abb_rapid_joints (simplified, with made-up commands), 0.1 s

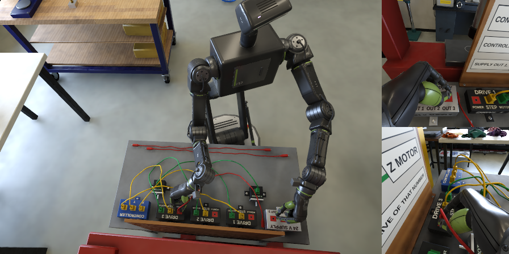R joints 26 11 7 94 -38 -95 105, 532 -469 73, 56 -24 -79, -41 -91 -1, 2, tips 15 35 124, 16 59 126, 7 45 62, -10 43 56, -22 42 51. L joints 68 6 -62 50 65 -42 44, 678 -74 110, -4 -64 -77, -100 7 0, 0, tips 14 -40 124, 18 -51 125, 6 -43 69, -9 -40 61, -21 -39 55. Torso joints 456. Base. Camera 718 -380 1137, -47 6 -88, 26 96 -8
T_ROB_R: MoveAbsJ [26.3,11.2,7.4,94.1,-37.7,-94.7,104.7], v10, fine, tool0;
T_ROB_R: g_MoveTo 1.7;
T_ROB_R: Set_thumb [15.2,35.2,124.5];
T_ROB_R: Set_index [15.6,58.8,125.9];
T_ROB_R: Set_middle [6.7,45.1,62.1];
T_ROB_R: Set_ring [-10.3,43.2,56.0];
T_ROB_R: Set_little [-21.9,41.8,50.9];
T_ROB_L: MoveAbsJ [68.0,6.2,-62.4,50.4,65.0,-41.9,44.4], v10, fine, tool0;
T_ROB_L: g_MoveTo 0.0;
T_ROB_L: Set_thumb [14.3,-39.7,123.9];
T_ROB_L: Set_index [17.6,-50.9,125.2];
T_ROB_L: Set_middle [6.4,-43.5,68.7];
T_ROB_L: Set_ring [-9.5,-39.9,61.0];
T_ROB_L: Set_little [-20.7,-39.5,54.9];
Set_torso [455.7];
Set_base [0.0,0.0,0.0];

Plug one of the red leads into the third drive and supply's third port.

T_ROB_R: MoveAbsJ [26.3,11.2,7.4,93.9,-37.7,-94.5,104.8], v10, fine, tool0;
T_ROB_R: g_MoveTo 0.0;
T_ROB_R: Set_thumb [15.9,46.4,120.9];
T_ROB_R: Set_index [17.1,47.9,122.3];
T_ROB_R: Set_middle [6.7,45.2,62.9];
T_ROB_R: Set_ring [-10.5,43.5,55.8];
T_ROB_R: Set_little [-21.4,41.8,50.9];
T_ROB_L: Set_thumb [15.1,-42.7,122.9];
T_ROB_L: Set_index [17.9,-47.7,124.0];
T_ROB_L: Set_middle [6.4,-43.5,66.7];
T_ROB_L: Set_ring [-9.5,-41.1,59.9];
T_ROB_L: Set_little [-20.7,-40.8,53.7];
Set_base [0.0,0.1,0.0];
